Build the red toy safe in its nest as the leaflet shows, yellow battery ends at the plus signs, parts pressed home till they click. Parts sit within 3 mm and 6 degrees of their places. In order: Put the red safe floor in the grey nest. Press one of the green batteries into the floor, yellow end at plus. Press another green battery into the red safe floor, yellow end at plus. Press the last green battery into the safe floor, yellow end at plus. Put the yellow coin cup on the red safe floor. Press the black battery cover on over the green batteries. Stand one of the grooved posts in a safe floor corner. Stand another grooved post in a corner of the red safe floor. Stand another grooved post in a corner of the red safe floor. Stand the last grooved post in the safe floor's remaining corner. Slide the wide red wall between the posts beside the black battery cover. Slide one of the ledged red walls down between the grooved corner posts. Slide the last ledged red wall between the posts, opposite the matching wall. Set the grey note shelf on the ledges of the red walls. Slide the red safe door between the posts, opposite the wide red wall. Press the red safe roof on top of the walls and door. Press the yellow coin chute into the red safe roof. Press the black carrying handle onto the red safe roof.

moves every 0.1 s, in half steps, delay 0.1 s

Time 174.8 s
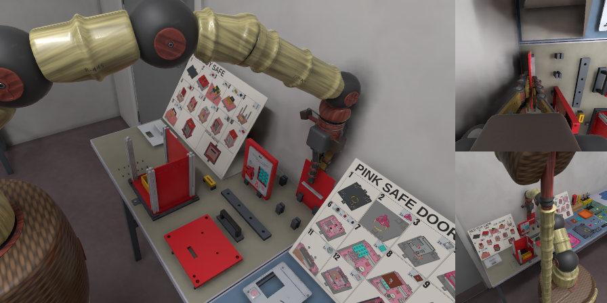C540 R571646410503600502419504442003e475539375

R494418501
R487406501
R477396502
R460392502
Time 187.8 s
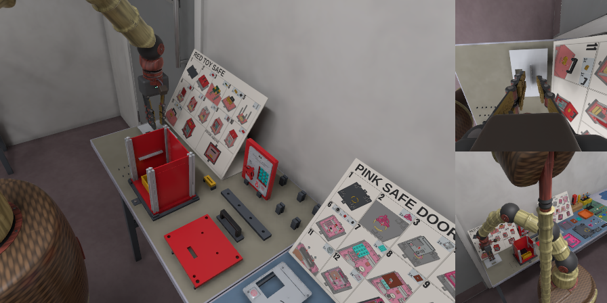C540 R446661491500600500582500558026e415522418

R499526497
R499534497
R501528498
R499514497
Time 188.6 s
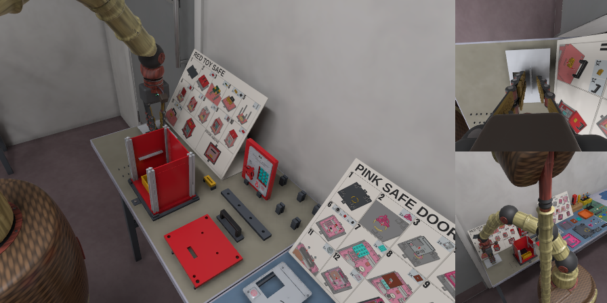C540 R446668491500600500582500558026e416526420

hold
hold
hold
hold
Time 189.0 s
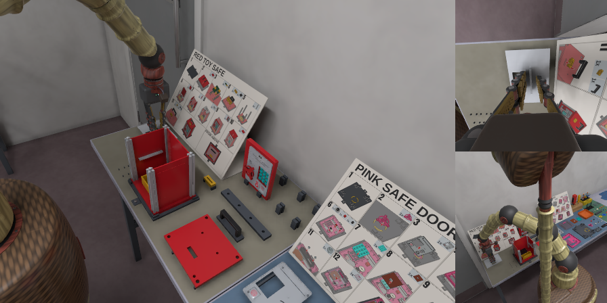C540 R446668491500600500582500558021e416526420

hold
hold
hold
hold
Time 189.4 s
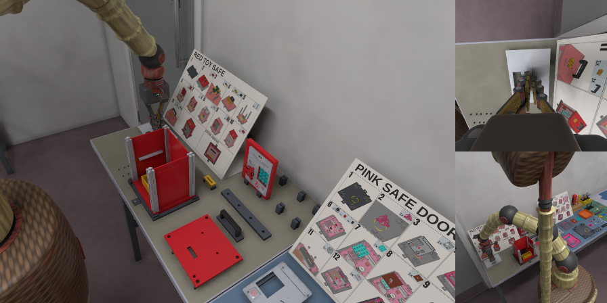C540 R446668491500600500582500558003e416526420

hold
hold
hold
hold
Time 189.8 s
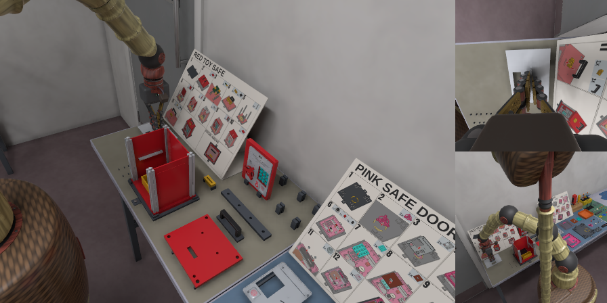C540 R446668491500600500582500558003e416526420

R499468494
R500438490
R503410478
R504400459502500501500
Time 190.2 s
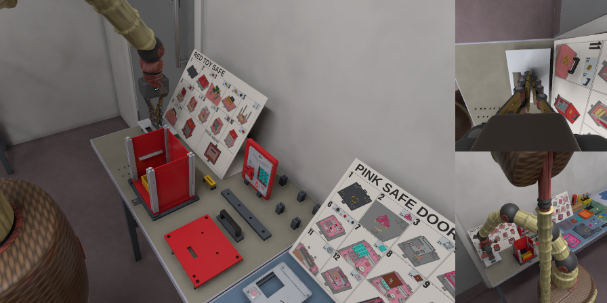C540 R446658489500600500582500558003e414519415

R507398447
R508402435
R509410429499500502500
R510414425
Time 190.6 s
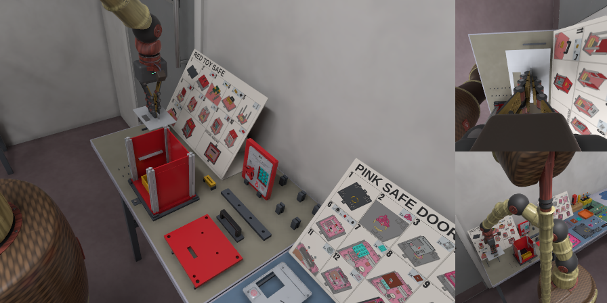C540 R448640478500600502582499558003e412508404

R512418419499500502500
R512422414501500503500
R514426411
R519432407
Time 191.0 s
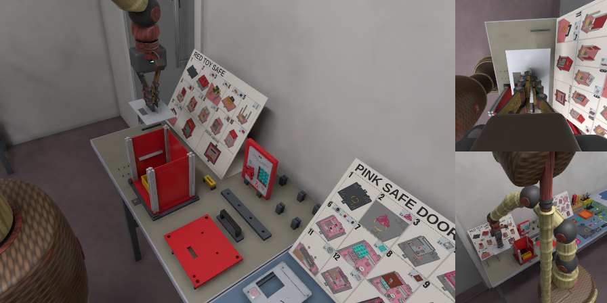C540 R450624462498600503582499558003e408496387

R526448401499500502500
R529468396
R532490391
R534502393500500500500
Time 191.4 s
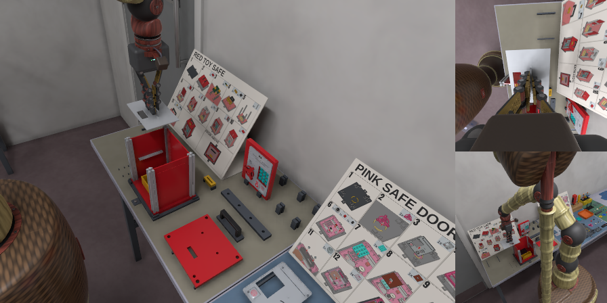C540 R456615441497600504582500558003e404488371

R530514395
R525522406
R516534434
R509536465
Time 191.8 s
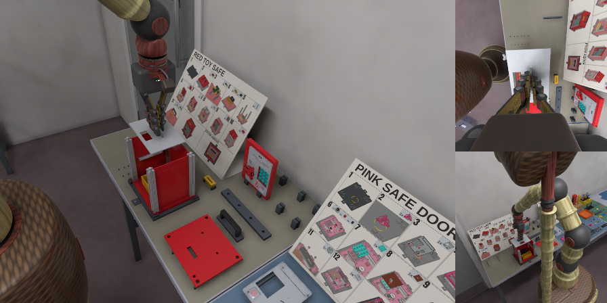C540 R462619421497600505582500558003e403486362

R503524488
R499508494500500500500
R498498496
hold
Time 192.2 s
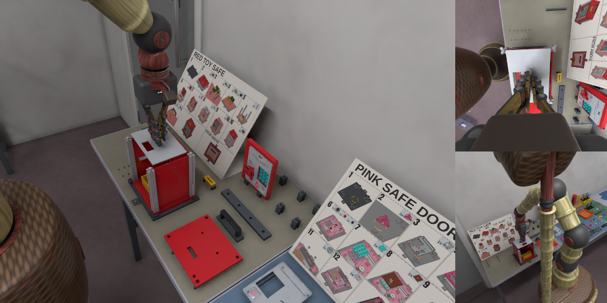C540 R463624419497600504582500558003e405488362

hold
hold
R501502498
R501506498
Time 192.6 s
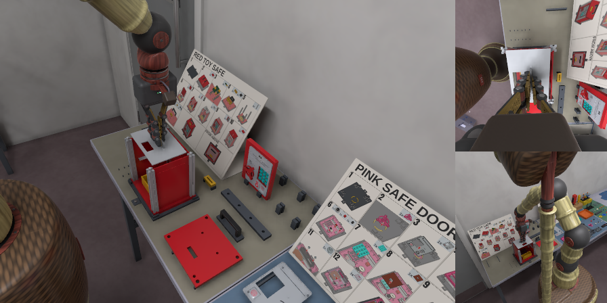C540 R463624419497600504582500558003e404488362

R499506497
R499504497
R501504496
R502504494
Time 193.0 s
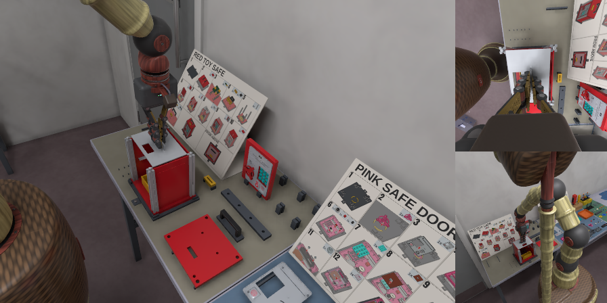C540 R463626419497600504582500558003e405488363

R502504494498500499500
R501504496495500497500
R498502499493500496500
R497502501493500496500
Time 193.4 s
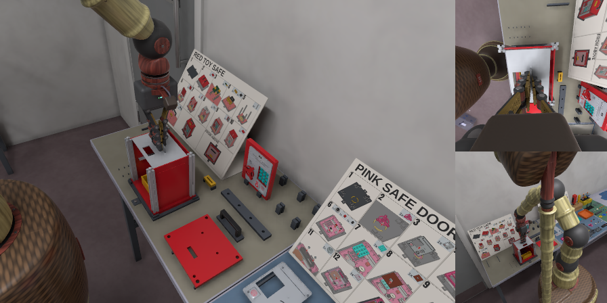C540 R463628418498600502582500558003e406489364

hold
hold
hold
hold
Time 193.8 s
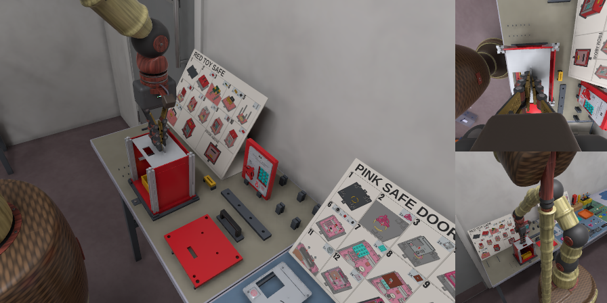C540 R463628419500600499582500558003e406489365

hold
R499506497
R499516497
R498522496
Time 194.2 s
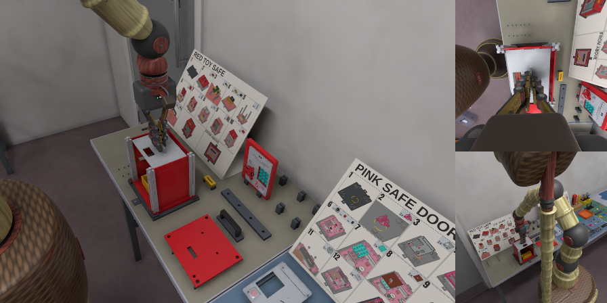C540 R463629419500600500582500558003e406489365

R498522496
R498522496
R499520497
R499520497
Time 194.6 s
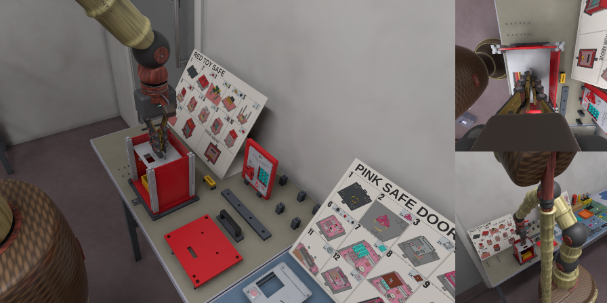C540 R463635419500600500582500558003e409491368

R499522497
R499522497
R499520497
R499520497
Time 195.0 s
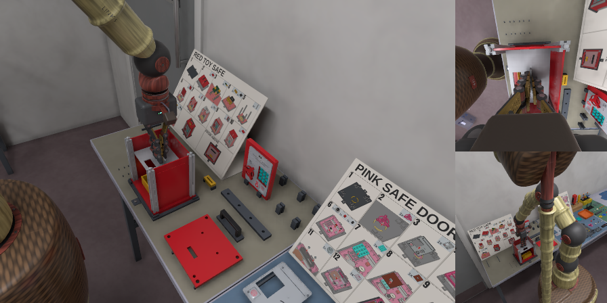C540 R463640419500600499582501558003e411493370

R499520497
R499520497
R499518497
R499510497
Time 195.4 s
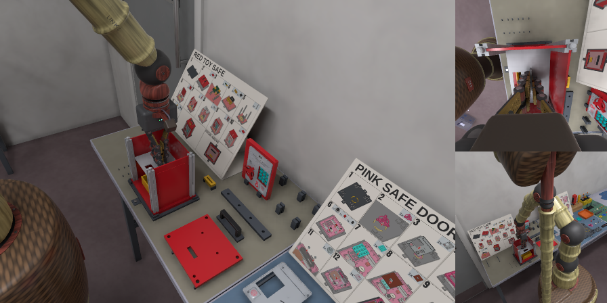C540 R463645419500600500582500558003e414495372

hold
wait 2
R499498497500500500510
R499498497500500500509
hold
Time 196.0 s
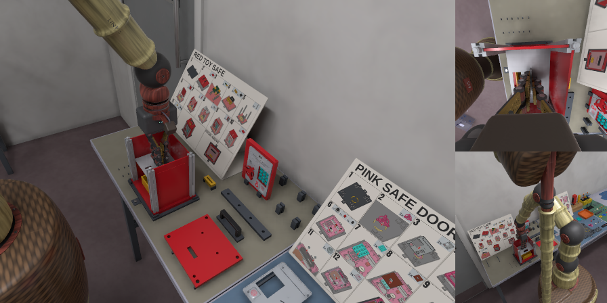C540 R463646419500600500582500558003e414496373

hold
hold
hold
hold
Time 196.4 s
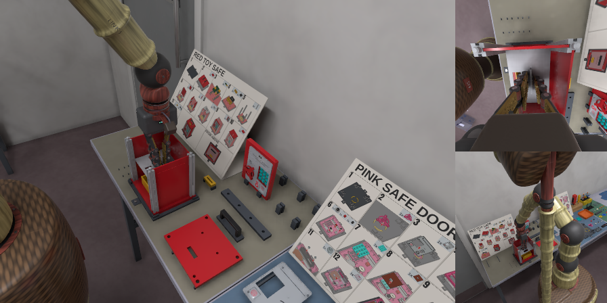C540 R463646419500600500582500558015e415496373

hold
R499474497
R499452497
R499436497
R499436497
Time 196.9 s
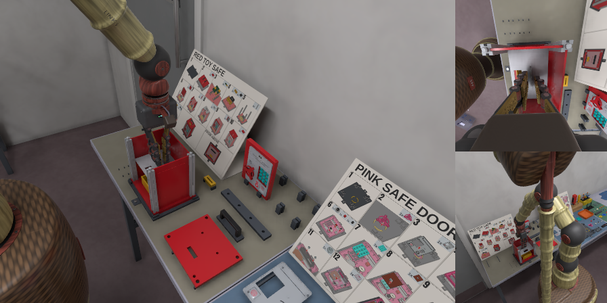C540 R463640419500600500582500558015e412494371

R501436498
R498436499
R495430504
R488426511
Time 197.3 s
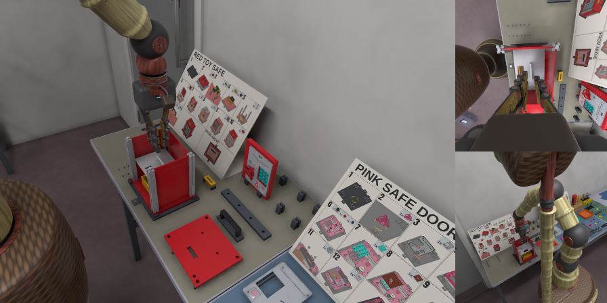C540 R463627419500600500582500558015e406489365

R474422531
R461424546
R460430548
R469442539
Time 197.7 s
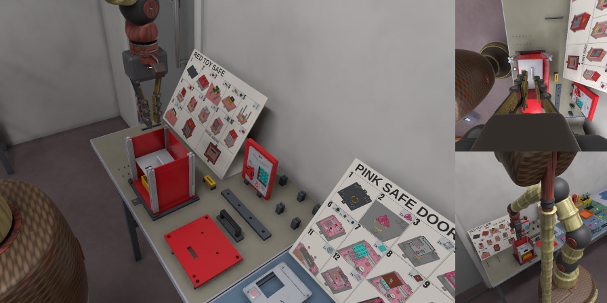C540 R457611426501600500582500558015e399485361

R482466524
R492488509
Re499510502
R498498496502500501500
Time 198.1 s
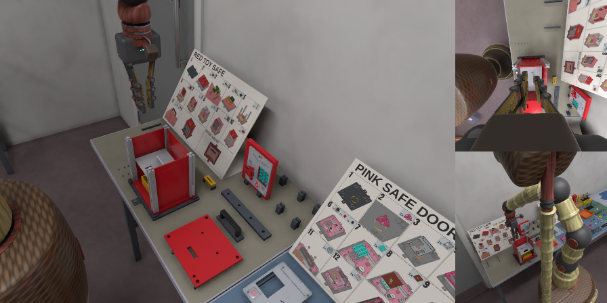C540 R453606431500600499582500558015e396483360

hold
hold
R514492490500500500505
R531488482
